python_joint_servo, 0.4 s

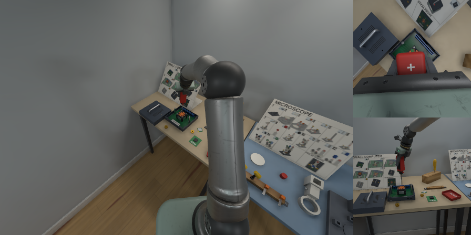R joints -3 32 1 86 -1 36 1, 704 47 243, 43 4 -90, 7 -100 -1, 42. Torso joints 587. Head -5 46. Camera 13 143 740, 69 -6 -72, -8 -100 0
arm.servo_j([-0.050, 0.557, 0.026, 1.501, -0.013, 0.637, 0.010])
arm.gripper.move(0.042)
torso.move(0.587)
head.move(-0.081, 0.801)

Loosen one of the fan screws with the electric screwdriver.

arm.servo_j([-0.059, 0.524, 0.020, 1.558, -0.019, 0.609, 0.018])
arm.gripper.move(0.032)
